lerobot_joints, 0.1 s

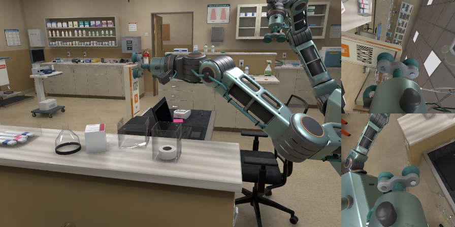R joints 153 25 90 82 62 -62 111, 385 -14 328, 10 66 -75, 98 -19 -4, 40. L joints 101 34 119 63 33 29 173, 826 296 261, 100 -8 -1, 1 1 100, 0. Torso joints 789. Camera 541 1059 355, 21 -93 -29, -98 -22 -1
{"right_j1.pos": 153.3, "right_j2.pos": 24.7, "right_j3.pos": 89.5, "right_j4.pos": 82.3, "right_j5.pos": 62.2, "right_j6.pos": -61.8, "right_j7.pos": 111.0, "right_grip.pos": 100, "left_j1.pos": 101.1, "left_j2.pos": 34.2, "left_j3.pos": 119.3, "left_j4.pos": 62.7, "left_j5.pos": 32.6, "left_j6.pos": 28.6, "left_j7.pos": 172.6, "left_grip.pos": 0, "t1.pos": 788.5}

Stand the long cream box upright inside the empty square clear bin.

{"right_j1.pos": 153.3, "right_j2.pos": 24.6, "right_j3.pos": 89.5, "right_j4.pos": 82.2, "right_j5.pos": 62.2, "right_j6.pos": -61.8, "right_j7.pos": 111.0, "right_grip.pos": 100, "left_j1.pos": 97.4, "left_j2.pos": 36.5, "left_j3.pos": 118.3, "left_j4.pos": 67.2, "left_j5.pos": 27.6, "left_j6.pos": 29.3, "left_j7.pos": 172.3, "left_grip.pos": 0, "t1.pos": 788.3}
